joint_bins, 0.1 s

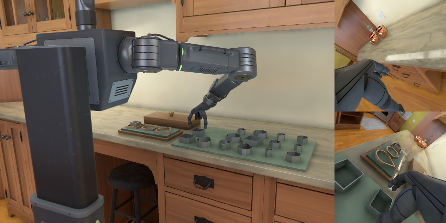R joints 80 55 -105 90 120 -45 -66, 499 -213 56, 0 0 -100, 15 99 0, 60, tips 13 3 104, 20 75 105, 6 75 105, -8 34 56, -18 33 50. L joints 90 130 -93 132 59 -64 55, 268 541 201, 0 0 -100, -71 -70 0, 81, tips 13 10 103, 18 -89 104, 3 -90 105, -11 -90 102, -24 -88 86. Torso joints 840. Base. Camera -660 -617 403, 88 42 -22, 43 -90 -3

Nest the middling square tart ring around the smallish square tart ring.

125 127 129 126 128 129 126 190 128 128 128 128 128 128 128 128 128 128 128 128 128 128 128 128 128 128 128 128 128 128 255 128 128 128 128 128 128 128 128 128 128 128 128 128 128 128 128 128 128 128
